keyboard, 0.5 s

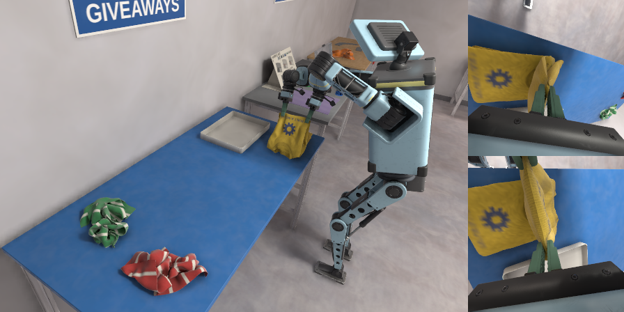R 333 710 1515, -10 92 -37, -42 -38 -83, 7. L 456 709 1449, -27 92 -28, -41 -37 -83, 7. Base. Camera 1694, 4 56 83, 100 -8 0

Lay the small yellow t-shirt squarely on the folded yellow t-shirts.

R> d17 f29 w33 x1 L> d16 f30 w33 x1
